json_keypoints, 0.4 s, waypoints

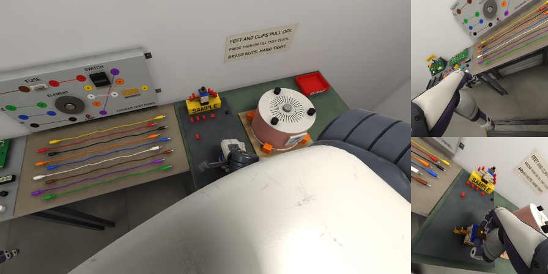R 303 -262 850, 0 0 -100, 87 -49 0, 17, tips 17 24 106, 17 70 108, 6 44 74, -10 41 66, -22 39 60. L 318 379 932, 0 0 -100, -100 0 0, 96, tips 15 12 123, 21 -106 124, 4 -106 125, -13 -107 122, -28 -104 102. Base. Head -34 60. Camera 104 -38 1524, 41 -28 -87, -56 -83 0
{"right": {"points": [303.2, -261.5, 970.1, 287.2, -252.9, 850.0, 319.6, -271.3, 850.2], "thumb": [17.0, 24.4, 106.2], "index": [17.0, 69.6, 107.9], "middle": [6.2, 43.5, 74.2], "ring": [-10.0, 40.7, 65.6], "little": [-21.7, 39.4, 59.6]}, "left": {"points": [318.2, 379.3, 1052.3, 260.2, 379.2, 932.4, 376.2, 379.3, 932.3], "thumb": [15.1, 12.0, 123.1], "index": [21.1, -105.7, 124.2], "middle": [4.0, -106.2, 125.3], "ring": [-12.5, -106.9, 121.5], "little": [-28.1, -104.4, 102.2]}, "base": [0.0, 0.0, 0.000], "head": [-0.594, 1.052]}

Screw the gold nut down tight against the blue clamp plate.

{"right": {"points": [306.2, -261.7, 970.3, 288.2, -267.4, 850.3, 323.1, -253.9, 850.2], "thumb": [16.9, 24.3, 106.2], "middle": [6.2, 43.6, 73.6], "ring": [-10.1, 39.9, 66.1], "little": [-21.4, 39.5, 59.7]}, "left": {"points": [319.1, 379.6, 1051.9, 261.0, 379.6, 932.0, 377.0, 379.7, 931.9]}, "base": [0.0, 0.3, 0.000], "head": [-0.596, 1.050]}
